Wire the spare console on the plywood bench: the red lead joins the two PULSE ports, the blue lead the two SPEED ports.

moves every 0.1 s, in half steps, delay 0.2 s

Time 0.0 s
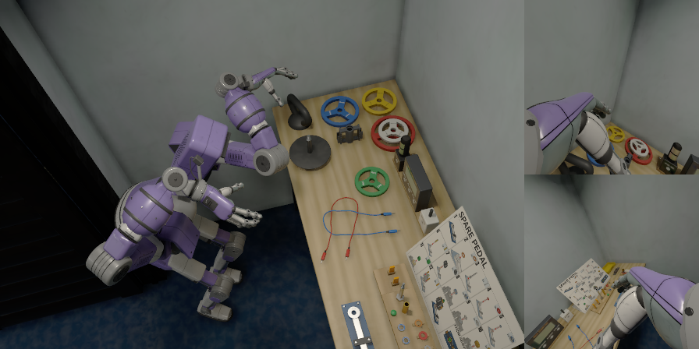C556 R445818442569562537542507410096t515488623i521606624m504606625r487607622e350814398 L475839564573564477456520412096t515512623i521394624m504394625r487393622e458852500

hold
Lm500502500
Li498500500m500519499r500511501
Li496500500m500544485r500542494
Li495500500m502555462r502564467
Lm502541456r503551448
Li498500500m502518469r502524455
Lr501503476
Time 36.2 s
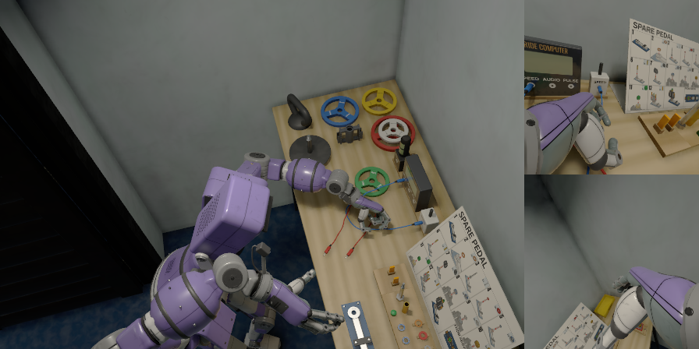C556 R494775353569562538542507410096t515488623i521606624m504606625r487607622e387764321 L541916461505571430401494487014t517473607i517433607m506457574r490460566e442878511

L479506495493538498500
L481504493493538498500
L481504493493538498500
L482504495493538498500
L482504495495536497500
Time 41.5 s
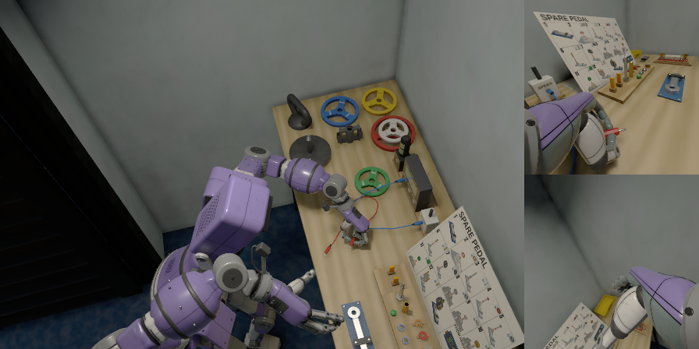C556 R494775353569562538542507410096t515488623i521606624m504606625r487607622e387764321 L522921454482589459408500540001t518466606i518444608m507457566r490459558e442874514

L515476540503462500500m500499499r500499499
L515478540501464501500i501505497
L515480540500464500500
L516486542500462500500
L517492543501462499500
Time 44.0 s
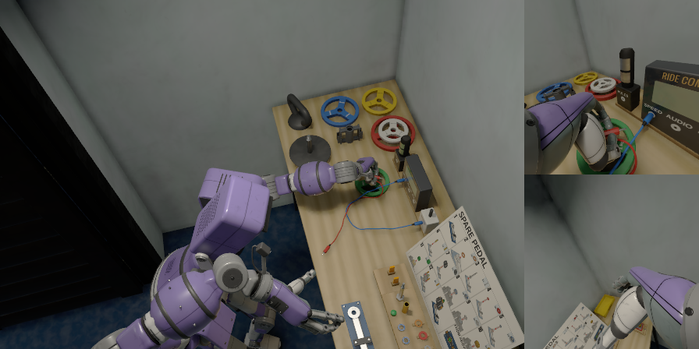C556 R494775353569562537542507410096t515488623i521606624m504606625r487607622e387764321 L549914515542590490477500403002t518466606i519444608m507455562r490457556e448891497

L519510539501464501500t500494497i501506496
L518510538501466499500t500493497i501507496
L517508534501470499500t500492496i501508496m500500499
L514506528501476501500t501493497i501507497
L516506524501480501500t501497498i501504498
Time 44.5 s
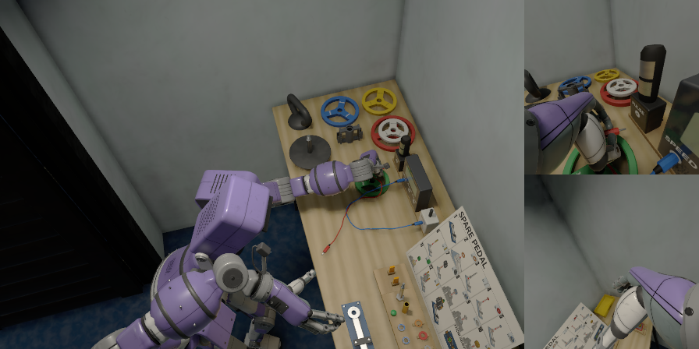C556 R494775353569562537542507410096t515488623i521606624m504606625r487607622e387763321 L555917528543590506513500401001t518466606i519444608m507455563r490457556e463889491

L517506517500488500500
L515504511500494500500m500500501
L507502505r500501501
Lt500497499
hold
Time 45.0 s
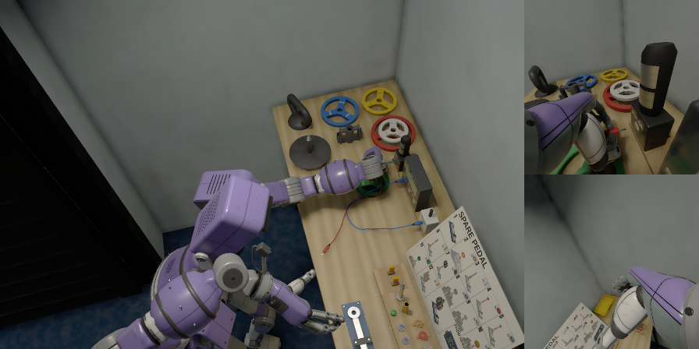C556 R494775353569562537542507410096t515488623i521606624m504606625r487607622e387763321 L558918532541591510523500403002t518466606i519444608m507455563r490457556e470886489

hold
hold
L510502499
L520502501500500497500
L520502501
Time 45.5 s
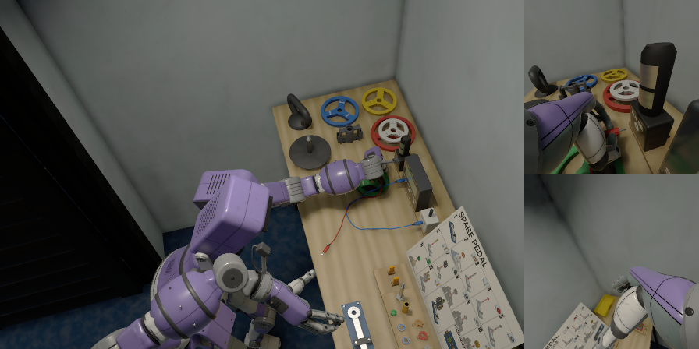C556 R494775353569562538542507410096t515488623i521606624m504606625r487607622e387763321 L558918532541590510523500403002t518466606i519444608m507455563r490457556e470886489

L513500502
L511500503
L511500503
L510500502
L510500502
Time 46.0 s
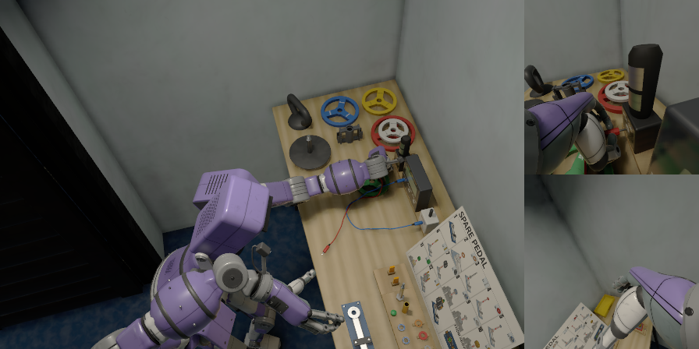C556 R494775353569562537542507410096t515488623i521606624m504606625r487607622e387763321 L563918532542590510523500403002t518466606i519444608m507455563r490457556e474884488

hold
hold
Lt501496498i500505497
Lt501495498i501506497
Lt501492496i501509495
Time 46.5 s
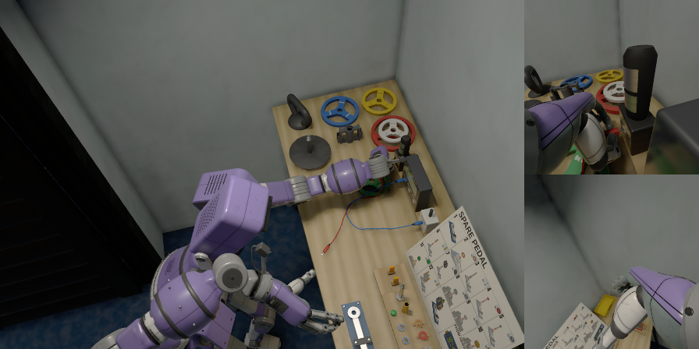C556 R494775353569562538542507410096t515488623i521606624m504606625r487607622e387763321 L564918533542590510523500403002t518466606i519444608m507455563r490457556e476883487

L504500499500498500500t502485492i503514491m500501501r500500501
L507500499t503478486i505520485
L507500499500498500500t503477485i505521484r500499500
L508500500t504476484i506522483m500500499
L510500502500498500500t504476485r500500499
